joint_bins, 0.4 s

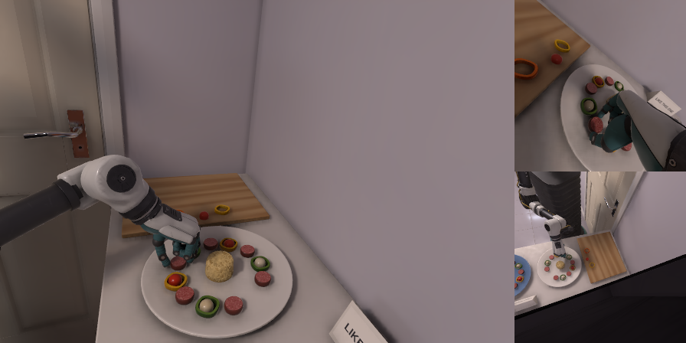R joints 2 20 101 -2 -72 37, 450 -387 24, 0 0 -100, 84 -54 0, 19, tips 15 23 125, 15 70 125, 6 45 66, -10 41 59, -22 41 54. Torso joints 438. Base. Camera 157 -765 432, 75 53 -39, 61 -79 11

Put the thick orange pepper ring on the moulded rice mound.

128 128 128 128 128 128 66 128 127 128 129 130 128 128 127 134 128 127 132 128 127 131 128 128 128 128
